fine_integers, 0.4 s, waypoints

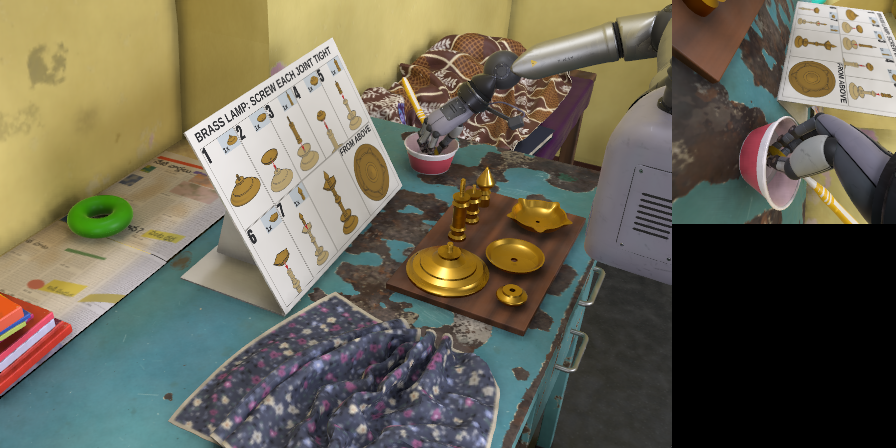R 496 -303 37, 34 -18 -92, 48 88 0, 6, tips 12 28 105, 18 47 106, 3 47 106, -10 40 102. Base. Camera -31 905 734, 44 -71 -55, -85 -53 1
49634,-30256,3721,6827,26692,-1365,620,1217,2819,10461,1762,4742,10594,256,4658,10557,-1050,4028,10236,0,0,0

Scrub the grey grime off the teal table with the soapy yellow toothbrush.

49605,-30252,2608,6679,26453,-1428,0,1288,4913,9666,1676,3463,10086,369,3931,10221,-1014,3890,10117,2,8,5
